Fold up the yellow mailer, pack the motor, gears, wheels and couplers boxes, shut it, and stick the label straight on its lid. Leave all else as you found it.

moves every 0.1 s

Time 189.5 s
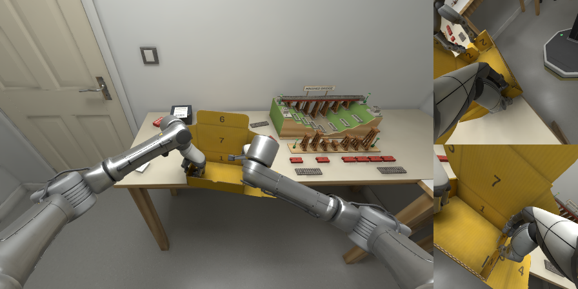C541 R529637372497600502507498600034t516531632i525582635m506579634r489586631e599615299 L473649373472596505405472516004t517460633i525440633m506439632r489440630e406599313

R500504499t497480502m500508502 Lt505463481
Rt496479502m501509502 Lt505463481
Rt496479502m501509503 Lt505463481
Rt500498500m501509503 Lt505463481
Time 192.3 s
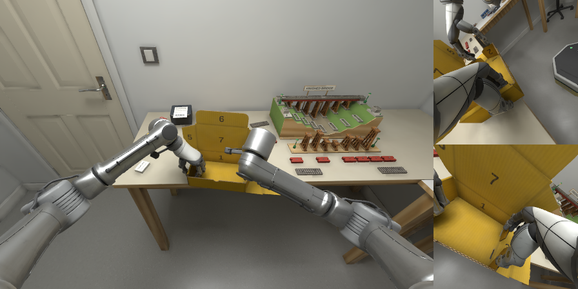C541 R527636369495600492515508598072t512508634i525593635m507599635r489594632e595615301 L474648372495600501402495517021t516468634i525430636m507430636r489430631e402602309

R500505497t500498500i500502500m500511501r500502500 Lm500501499
R499505497499501501500t499495500i500505500m500513500r500505500 Lt500499500i500501499
R499504497499501501500t500498500i500502500m500510501r500502500 Lt500499500
R499504496498501500500t499495500i500505500m500513500r500505500
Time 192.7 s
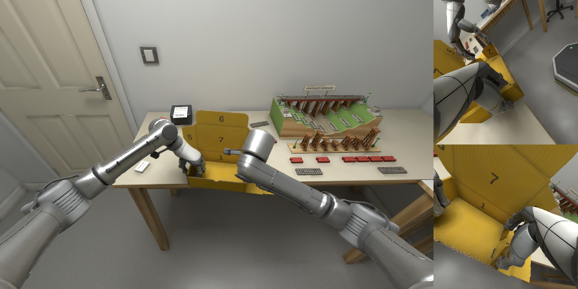C541 R527636368495600493518508598079t511505634i525597635m507602635r489598632e594616300 L474648372495600501402495517022t515468634i525430636m507431635r489430631e402602309

R499504497498502500500t500498500i500502500m500511500r500502500e500499501 Li500501500
R499505497t499495500i500505500m500513499r500505500
R500505497499501500500t500498500i500503500m500511500r500503500 Li500502500
R500504497499501500500t499495500i500506500m500513499r500506500
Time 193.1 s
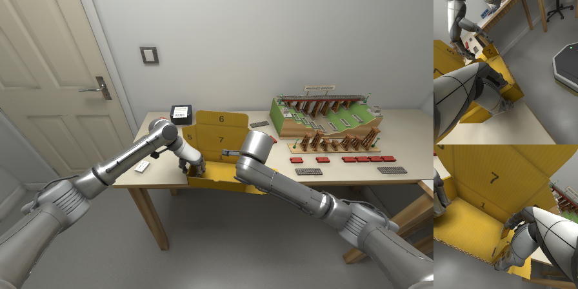C541 R526636367495600494520507598088t510500634i525602635m507606635r489602632e594616300 L474648372495600501402495517021t516468634i525430636m507431635r489430631e402602309

R500504497498502500500t500498500i500502500m500511500r500502500
R499504497t499495500i500505500m499513499r500505500
R499504497499501501500m499510500r500502500
R499504497499501501500t499495499i500505500m500512499r500506499
